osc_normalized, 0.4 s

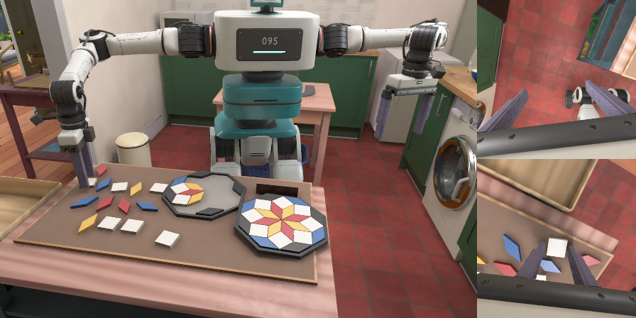R 321 -557 32, 0 1 -100, -100 -3 0, 51. L 350 360 166, 0 0 -100, 20 -98 0, 128. Base. Camera 1180 -199 545, -88 9 -48, 10 100 1

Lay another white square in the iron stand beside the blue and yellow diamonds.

[0.001, -0.001, -0.031, 0.000, 0.000, 0.000, 0.21, 0.000, 0.000, 0.000, 0.000, 0.000, 0.000, -1.00, 0.000, 0.000, 0.000]
